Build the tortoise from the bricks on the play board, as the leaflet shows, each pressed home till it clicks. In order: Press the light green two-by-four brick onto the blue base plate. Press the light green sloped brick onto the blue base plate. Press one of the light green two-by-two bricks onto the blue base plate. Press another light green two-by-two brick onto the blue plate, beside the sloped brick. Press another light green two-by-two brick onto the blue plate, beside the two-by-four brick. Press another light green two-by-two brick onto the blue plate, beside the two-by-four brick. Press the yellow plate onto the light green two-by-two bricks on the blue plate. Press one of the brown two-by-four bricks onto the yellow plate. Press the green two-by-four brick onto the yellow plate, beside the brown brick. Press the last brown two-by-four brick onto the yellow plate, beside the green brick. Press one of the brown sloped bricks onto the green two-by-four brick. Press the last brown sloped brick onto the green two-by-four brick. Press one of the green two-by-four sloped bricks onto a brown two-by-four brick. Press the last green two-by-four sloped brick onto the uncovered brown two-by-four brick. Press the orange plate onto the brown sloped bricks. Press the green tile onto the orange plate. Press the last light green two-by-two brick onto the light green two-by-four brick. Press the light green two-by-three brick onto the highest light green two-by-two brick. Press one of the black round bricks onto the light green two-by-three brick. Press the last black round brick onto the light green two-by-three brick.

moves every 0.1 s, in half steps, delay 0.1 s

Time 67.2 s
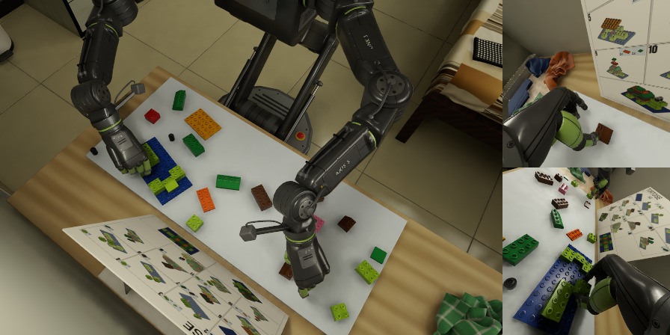C562 R434708358500600500563500422016t515524624i515565626m507545563r490543556l478542551e415655450 L532703286500600501465499594033t515486624i515421625m507456574r490460566l479461560e573642368

L588502447498508501500
R499498503 L580500450500508500500
L565502459499508498500
L547502472497506499500
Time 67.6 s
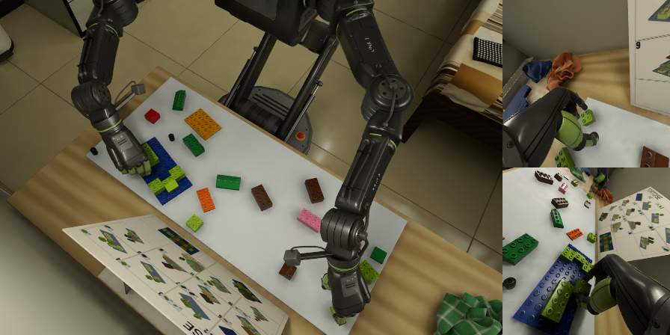C562 R434708358500600500563500422016t515524624i515565626m507545563r490543556l478542551e415656450 L551704274499600501471499596033t515486624i515421625m507456574r490460566l479461560e574645368

L526502486
hold
L502498504
L500496504
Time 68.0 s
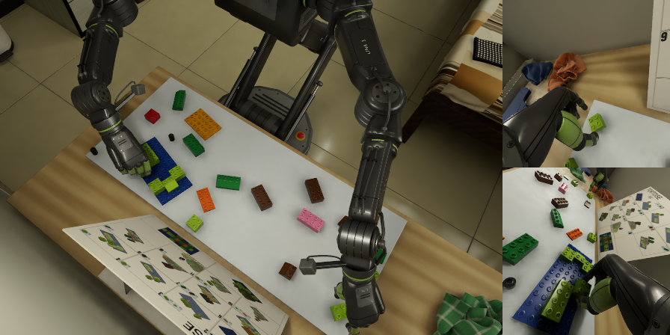C562 R434708358500600500563500422016t515524624i515565626m507545563r490543556l478542551e415656450 L556705270500600500473500596033t515486624i515421625m507456574r490460566l479461560e571647368

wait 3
R498498505 L495494504
hold
R498496505 L496494506500502500500
L498496505
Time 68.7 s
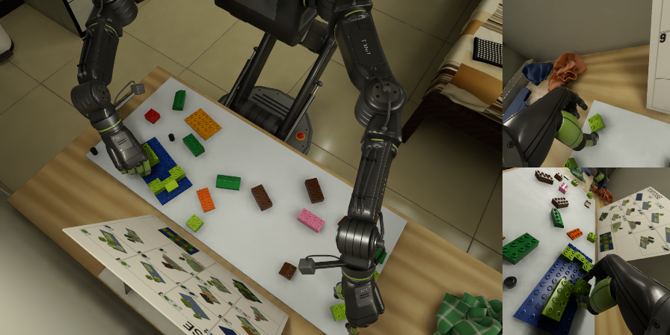C562 R433708358500600500563500422016t515524624i515565626m507545563r490543556l478542551e415656450 L556705270500600500473500596033t515486624i515421625m507456574r490460566l479461560e571647368

hold
hold
R500500504
R503504507
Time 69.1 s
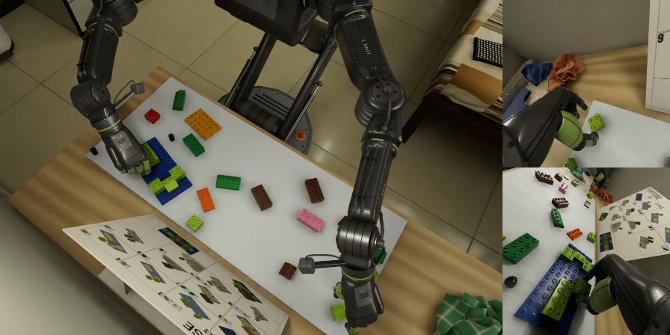C562 R433708358500600500563500422016t515524624i515565626m507545563r490543556l478542551e415656450 L555705270500600500474500596033t515486624i515421625m507456574r490460566l479461560e571647368

R503506507500502500500
R503506505
R502504504
hold
